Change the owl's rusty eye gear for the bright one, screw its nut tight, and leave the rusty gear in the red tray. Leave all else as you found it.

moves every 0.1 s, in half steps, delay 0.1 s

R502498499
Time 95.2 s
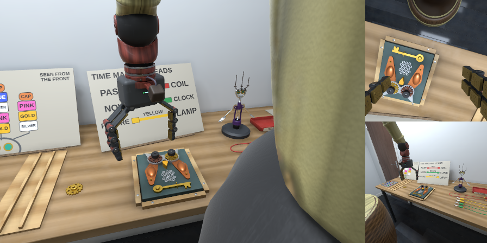C526 R479572361500600500417500445132e503421300

B500496500
B498485500
B497471500
B496459500
B495452500
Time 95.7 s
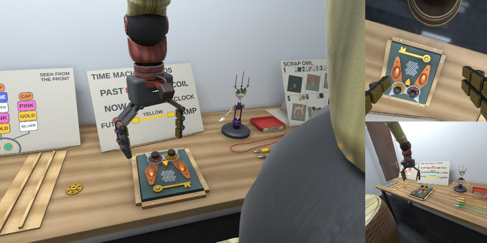C526 R487572365500600500417500445132e509421303

B494449500
B495451500
B496459500
B497470500
R494496494 B498483500
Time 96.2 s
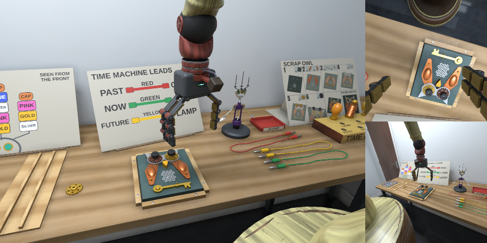C526 R511572378500600499417499445132e533421316

hold
hold
hold
hold
R503498501500504500460
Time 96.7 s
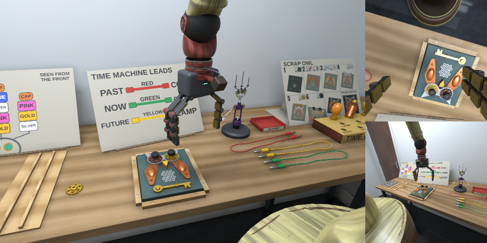C526 R511572378500600500417500445132e535421317

R497498502500520500460
R488498503500538500460
R479498509500554500500
R474500512500562500500
R471500514501570502460
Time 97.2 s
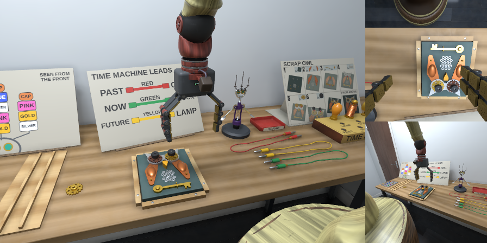C526 R507573380500600499402500481120e532422319

R468500514501576502460
R465500516500580500460
R463502517500584500460
R462502518501590502460
R463502517501592502460
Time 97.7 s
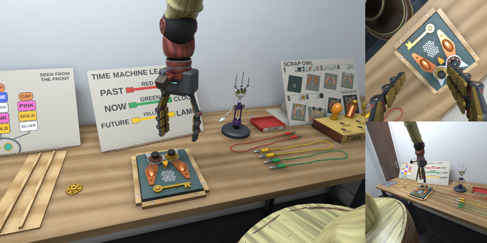C526 R497574385500600500417501556074e527426323

R465502516501592502460
R463502517501592502500
R463504517501590502500
R465506519500588500500
R466508518500584500500
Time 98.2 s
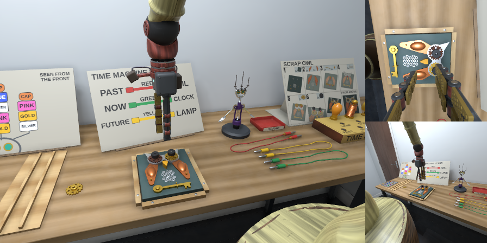C526 R488575390500600500480500598034e523429326

R467508515501580502500
R472508512503574501500
R478508510503566501500
R487510506501558502500
R493508504501548502500
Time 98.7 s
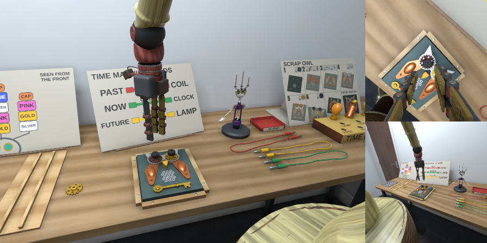C526 R480579393501600500548500588034e517433330

R499504503501528502500
R502500499
hold
hold
hold
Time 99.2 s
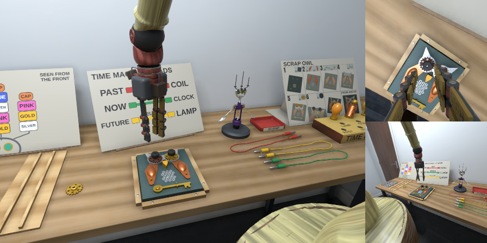C526 R479580394500600500562500578034e517434331

hold
R504494499
hold
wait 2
R504522499
R504548499
